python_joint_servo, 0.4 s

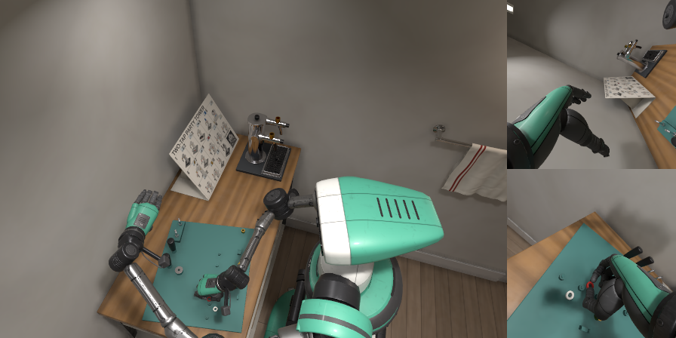R joints 61 10 -83 99 19 -85 76, 439 115 819, 0 0 -100, 99 16 0, 4, tips 18 32 107, 18 58 108, 6 44 68, -10 41 61, -21 40 55. L joints 89 30 -57 66 122 -60 -76, 642 31 1162, 42 -50 -76, 14 86 -49, 96, tips 15 12 123, 21 -106 124, 4 -106 125, -13 -107 122, -28 -104 102. Torso joints 250. Base. Camera 169 501 2084, 18 -62 -76, -95 -30 2
right.servo_j([1.067, 0.173, -1.444, 1.722, 0.338, -1.491, 1.318])
right.gripper.move(0.004)
right.move_thumb(0.018, 0.032, 0.107)
right.move_index(0.018, 0.058, 0.108)
right.move_middle(0.006, 0.044, 0.068)
right.move_ring(-0.010, 0.041, 0.061)
right.move_little(-0.021, 0.040, 0.055)
left.servo_j([1.549, 0.525, -0.997, 1.146, 2.124, -1.049, -1.324])
left.gripper.move(0.096)
left.move_thumb(0.015, 0.012, 0.123)
left.move_index(0.021, -0.106, 0.124)
left.move_middle(0.004, -0.106, 0.125)
left.move_ring(-0.013, -0.107, 0.122)
left.move_little(-0.028, -0.104, 0.102)
torso.move(0.250)
base.move(0.000, 0.000, 0.000)

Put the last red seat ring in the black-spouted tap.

right.servo_j([1.086, 0.441, -1.387, 1.960, 0.407, -1.483, 1.267])
right.gripper.move(0.000)
right.move_thumb(0.018, 0.034, 0.105)
right.move_index(0.019, 0.055, 0.106)
left.servo_j([1.551, 0.526, -0.996, 1.147, 2.124, -1.050, -1.322])
